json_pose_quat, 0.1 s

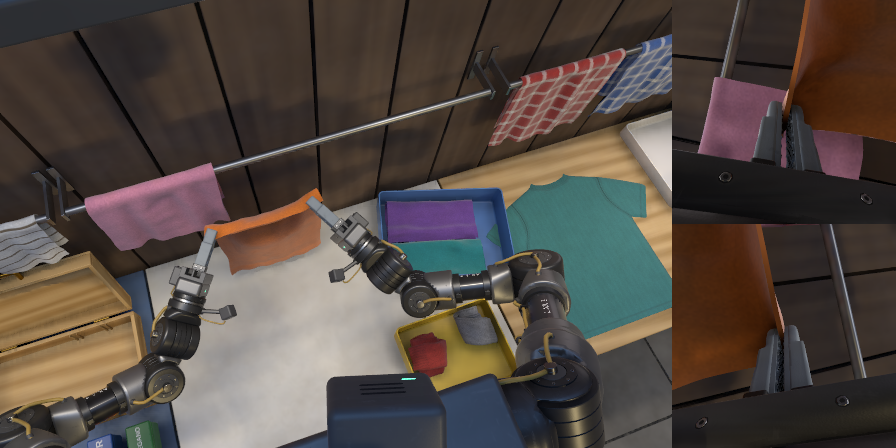R 563 -75 371, 80 53 27, -31 -1 95, 3. L 556 137 372, 79 -56 25, 31 1 -95, 6. Camera 109 27 1284, 39 -13 -91, -31 -95 0
{"right": {"position": [0.563, -0.075, 0.371], "rotation": [0.432, 0.243, 0.554, 0.669], "gripper": 0.003}, "left": {"position": [0.556, 0.137, 0.372], "rotation": [0.428, -0.228, 0.569, -0.664], "gripper": 0.006}}

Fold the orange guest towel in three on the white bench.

{"right": {"gripper": 0.002}}
